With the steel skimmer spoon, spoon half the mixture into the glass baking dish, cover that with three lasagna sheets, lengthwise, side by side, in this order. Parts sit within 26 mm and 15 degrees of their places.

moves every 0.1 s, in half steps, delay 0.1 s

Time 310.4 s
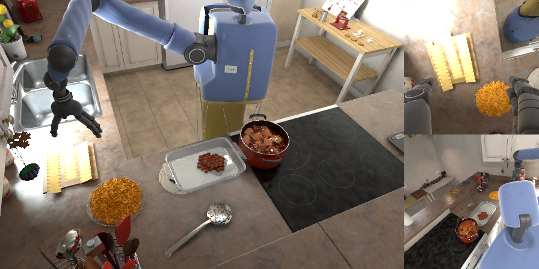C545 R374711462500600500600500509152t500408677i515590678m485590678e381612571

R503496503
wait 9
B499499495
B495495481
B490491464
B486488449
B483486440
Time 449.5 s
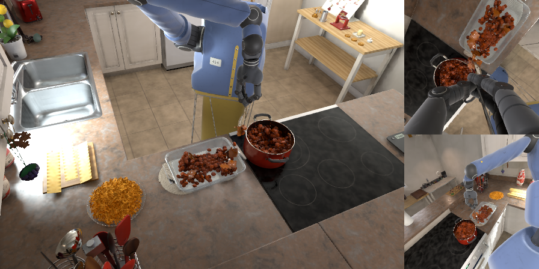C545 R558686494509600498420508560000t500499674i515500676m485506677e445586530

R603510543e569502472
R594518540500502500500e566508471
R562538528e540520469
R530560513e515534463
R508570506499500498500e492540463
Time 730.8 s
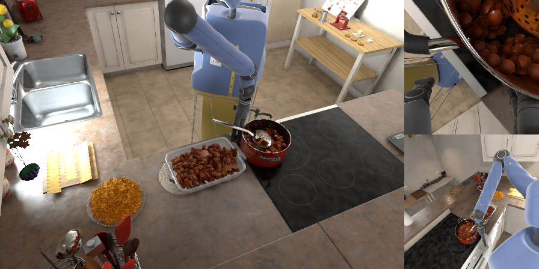C545 R561762528501600500466500406152t500408677i515591678m485590678e483603508

R499512492
R500512494
hold
hold
hold
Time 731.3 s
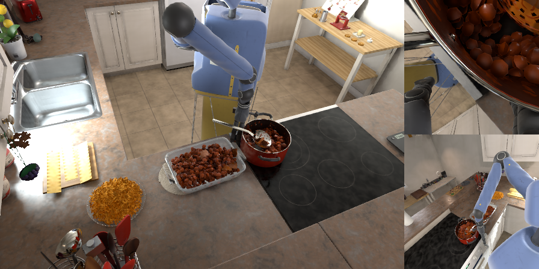C545 R560765525501600500466500406152t500408677i515591678m485590678e482605507

R503500501
hold
hold
hold
hold
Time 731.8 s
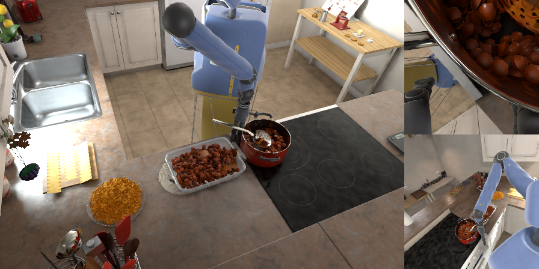C545 R560765525501600500466500406152t500408677i515591678m485590678e482606507

hold
hold
hold
hold
hold
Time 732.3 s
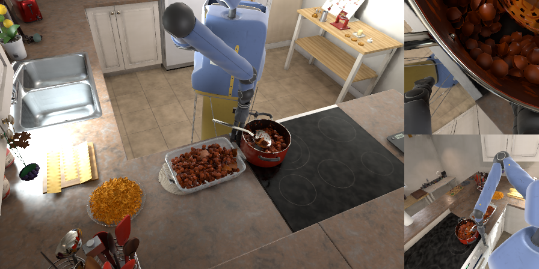C545 R560765525501600500466500406152t500408677i515591678m485590678e482606507

hold
hold
hold
hold
hold
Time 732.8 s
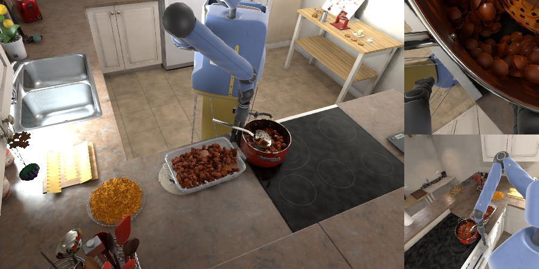C545 R560765525501600500466500406152t500408677i515591678m485590678e482606507

hold
hold
hold
hold
hold
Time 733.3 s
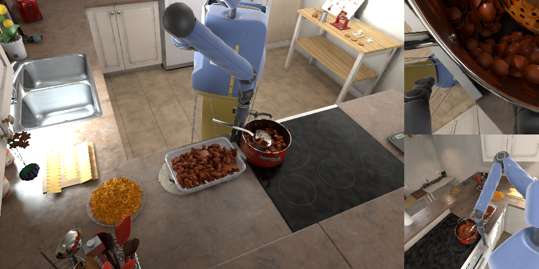C545 R560765525501600500466500406152t500408677i515591678m485590678e482606507

hold
hold
hold
hold
hold
hold
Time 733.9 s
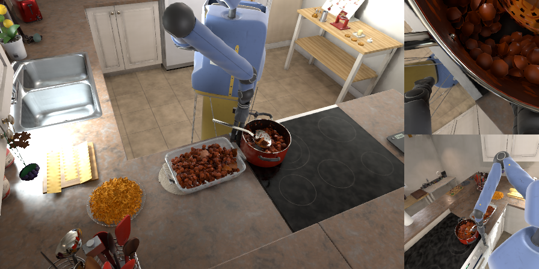C545 R560765525501600500466500406152t500408677i515591678m485590678e482606507

hold
hold
hold
hold
hold
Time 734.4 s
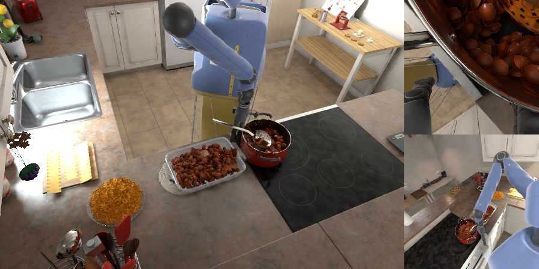C545 R560765525501600500466500406152t500408677i515591678m485590678e482606507

hold
hold
R503500501t500505500i500495500m500495500
R503504501t500512500i500488500m500488500
Rt500511500m500489500
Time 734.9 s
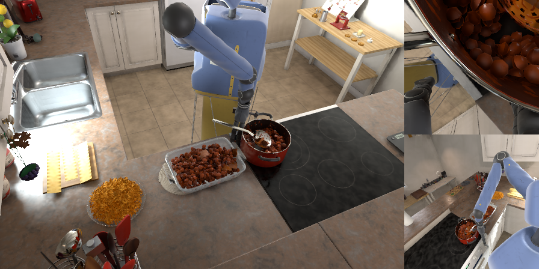C545 R560765525501600500466500406152t500409677i515589678m485589678e482606507

Rt500510499i500490499m500490499
Rt500507500i500489500m500489500
Rt500506500i500490500m500496500
Rt500506500i500495500m500495500
Rt500497500i500499500m500499500
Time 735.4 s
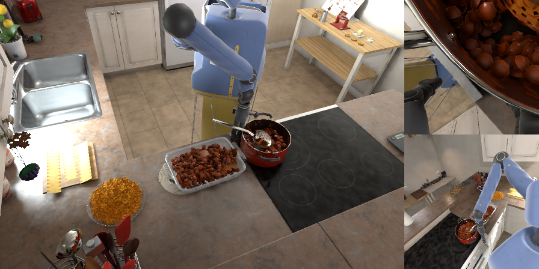C545 R560766525501600500466500406123t500426677i515571678m485572678e483606506

Rt500503501i500493501m500491500
Rt500515502i500484501m500484501
Rt500525501i500478501m500478500
Rt500519500i500481500m500484500
Rt500490498i500509499m500511499
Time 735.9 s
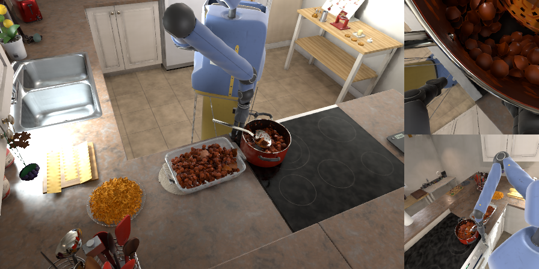C545 R560766525500600499466500406097t500440679i515560679m485558679e483606506

Ri500518499m500515499
Ri500522499m500520499
Ri500508499m500509499
Rm500499500
Ri500498500
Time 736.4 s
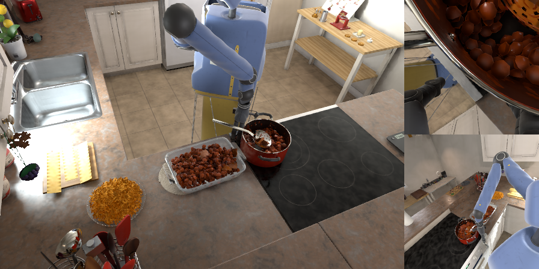C545 R560766525500600500466500406120t500431677i515573678m485572678e483606506

Ri500497501
Ri500497501
Ri500496501
hold
Ri500496500
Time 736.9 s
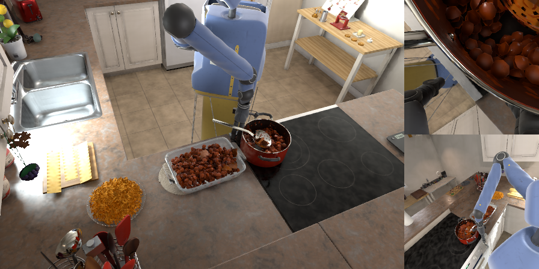C545 R560766525501600500466500406117t500430677i515570678m485569678e483606506

hold
hold
Ri500498500
hold
hold
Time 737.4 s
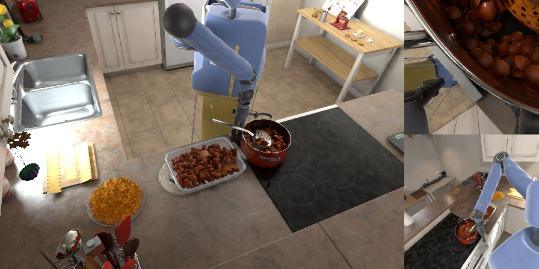C545 R560766525500600500466500406116t500430677i515568678m485569678e483606506

hold
hold
hold
Ri500499501
hold
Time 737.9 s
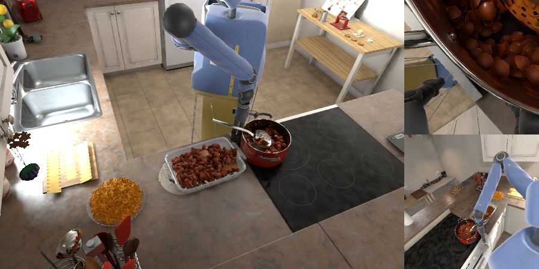C545 R560766525500600500466500406116t500430677i515568678m485569678e483606506

Ri500500501
hold
hold
R501500504t500502500i500498500m500497500
R502502506t500511500i500490500m500489500
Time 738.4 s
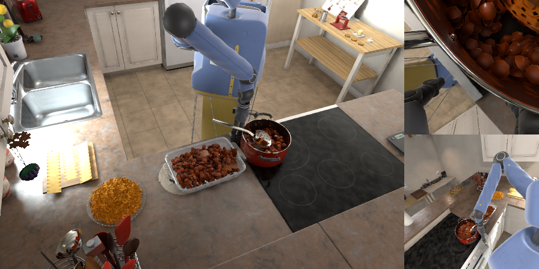C545 R560766525500600500466500406116t500430677i515568679m485569678e483606506

R502502506t500512500m500488500
R503500508i500489500m500488500
Rt500505500i500488500m500488500
R503500508t500503500i500488500m500501500
Rt500504500i500488499m500504500
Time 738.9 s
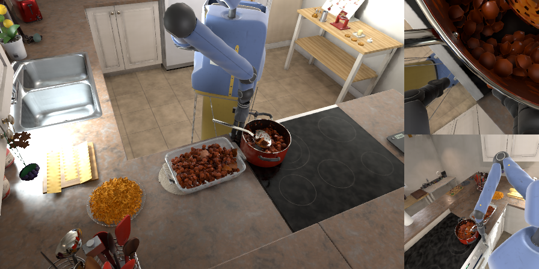C545 R560766526500600499466499406090t500442677i515556678m485554678e483606506

R503502508t500506500i500495500
Rt500508500i500495499
R502500506t500501500i500497501m500496501
R502500506t500509499i500489499m500487500
R501500508t500518497i500483497m500479499
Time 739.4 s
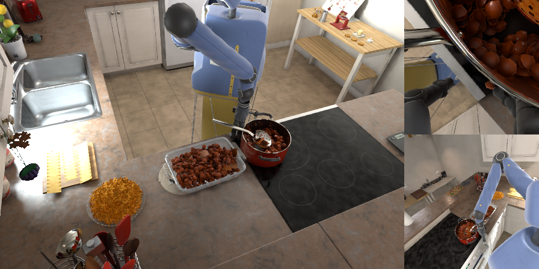C545 R560766527500600499466499406081t500449677i515547677m485559678e484606506

Rt500527494i500478493m500474497
R502502506t500520496i500485490m500481498
R502500506t500487501i500514502m500505500
R502498506
R503498508m500513500
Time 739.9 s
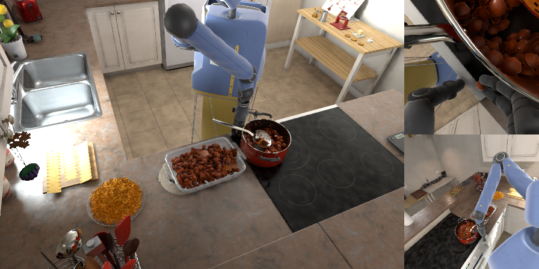C545 R560766529500600500466500406038t500471673i515528670m485535676e484606506

Rm500510500
hold
Rm500501500
hold
Rm500498500
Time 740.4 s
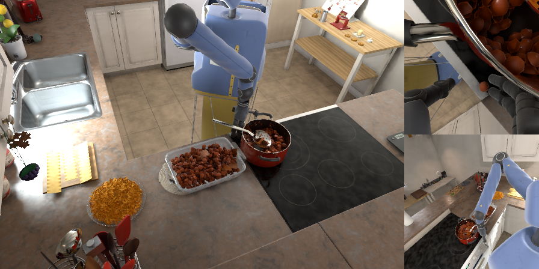C545 R560766529500600500466500406071t500453675i515545676m485549676e484606506

Rm500497501
hold
Rm500497501
R503500503
Rm500497500
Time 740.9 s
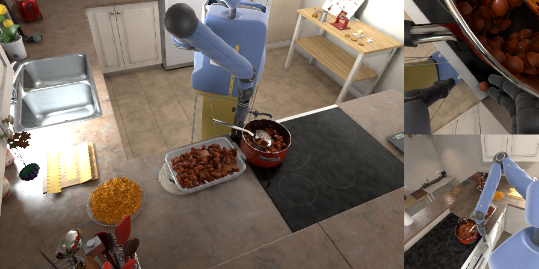C545 R560766529500600500466500406071t500453675i515545676m485547677e484606506

hold
hold
hold
hold
hold
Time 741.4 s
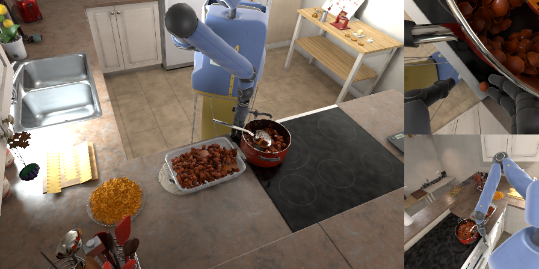C545 R560766529500600500466500406070t500453675i515545676m485546677e484606506

hold
hold
hold
hold
R499492498t500504495i500496494m500495494
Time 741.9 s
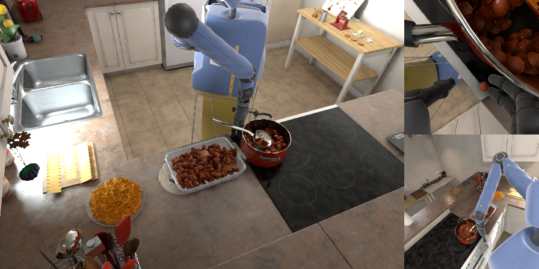C545 R560766529500600500466500406070t500453675i515545676m485546677e484606506

R496486495t500508490i500488484m500488483
R496488493t500511484i500488485m500489484
R496494493t500510488i500490490m500491490
R497498492t500507493i500498497m500498497
R497498492i500497499m500496499
